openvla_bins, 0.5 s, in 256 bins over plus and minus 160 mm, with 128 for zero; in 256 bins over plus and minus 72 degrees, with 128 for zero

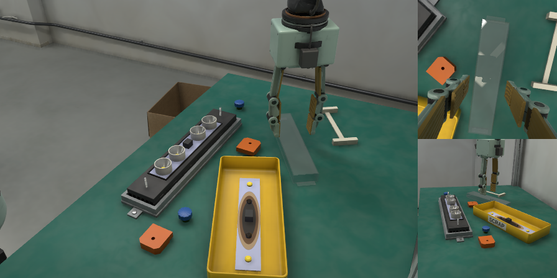R 198 -35 916, 4 82 58, 100 -7 4, 70. Camera 578, -4 -82 -57

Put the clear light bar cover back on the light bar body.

129 149 143 128 128 128 102
